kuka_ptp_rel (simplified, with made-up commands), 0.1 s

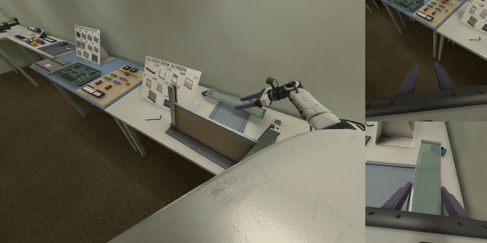R joints 8 59 11 51 -83 67 -74, 481 -629 68, 64 29 -71, 42 -91 1, 84. L joints 66 99 -44 128 -88 66 23, 442 376 358, 65 -13 -75, -19 -98 0, 44. Torso joints 399. Base. Head -28 50. Camera 138 -36 584, 57 -30 -77, -47 -88 0

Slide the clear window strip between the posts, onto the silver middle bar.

R: PTP_REL {A1 -2.14, A2 1.76, A3 1.69, A4 2.80, A5 0.99, A6 0.89, A7 2.81}
R: GRIP(74.3)
L: PTP_REL {A1 0.01, A2 0.11, A3 -0.05, A4 0.05, A5 0.04, A6 -0.10, A7 -0.03}
